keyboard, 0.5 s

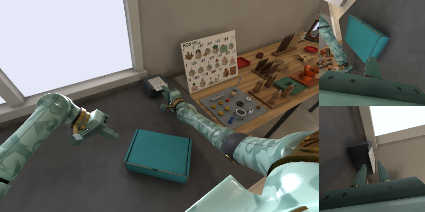R 27 552 646, -48 8 88, -5 -100 7, 31. L -162 485 308, 63 77 3, -77 63 -4, 0. Base. Head -32 46. Camera 629, 0 72 69, 100 0 0

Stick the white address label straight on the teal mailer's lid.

R> a5 w10 x31
